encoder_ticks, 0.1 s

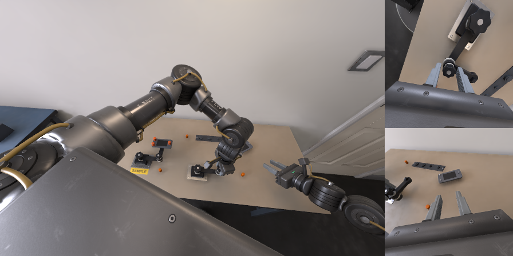R joints 44 59 -80 116 -12 -18 -119, 498 -198 112, 53 62 -57, 77 -64 1, 34. L joints 86 -2 -112 105 -69 -9 143, 387 8 85, -1 0 -100, 80 60 -1, 38. Torso joints 812. Head 25 52. Camera 119 32 701, 56 27 -78, 43 -90 0
2552,2720,1143,3371,1909,1842,700,34,3021,2025,769,3239,1261,1943,3671,38,812,2335,2634

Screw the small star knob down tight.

2552,2719,1143,3371,1909,1842,700,34,3013,2030,780,3238,1249,1937,3758,38,812,2335,2634
